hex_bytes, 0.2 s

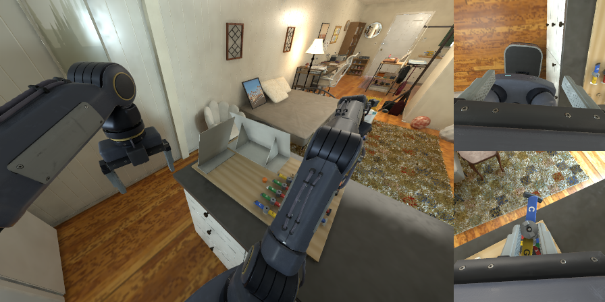R 568 376 572, 59 76 27, 42 0 -91, 26. L -203 294 265, 0 100 0, 80 0 60, 110. Base. Camera 701, 0 62 78, 100 0 0

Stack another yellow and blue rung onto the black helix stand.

7938008827867FD88AFEC800800800800800800000800800800
